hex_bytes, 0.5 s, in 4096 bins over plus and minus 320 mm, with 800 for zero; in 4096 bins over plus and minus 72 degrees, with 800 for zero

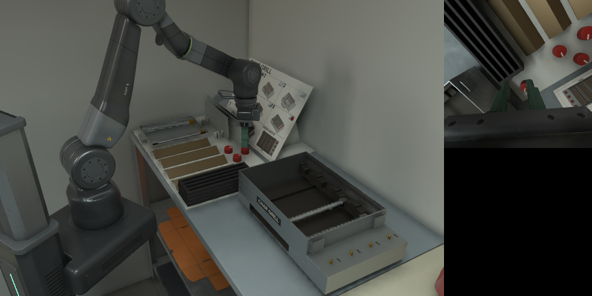R 63 601 1127, 0 100 -7, 11 7 99, 28. Base. Camera 1603, -1 48 87, 100 2 0

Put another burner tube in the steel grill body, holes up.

99BA2B80381C79828FBF0800800800
